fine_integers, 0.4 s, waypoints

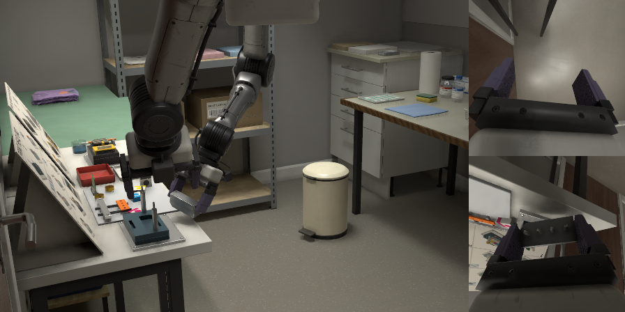R 222 -79 50, 43 30 -85, -83 51 -24, 80. L 181 394 274, 12 -54 -83, -96 -29 5, 94. Base. Camera -18 1306 601, 8 -95 -30, -100 -7 -4
22231,-7906,5037,-13350,22227,535,7952,18142,39439,27386,21738,-15862,6074,9400,0,0,0

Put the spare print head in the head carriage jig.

26252,-11011,6344,-19378,18104,-6210,6971,18151,39440,27386,21740,-15863,6074,9400,3,-10,1
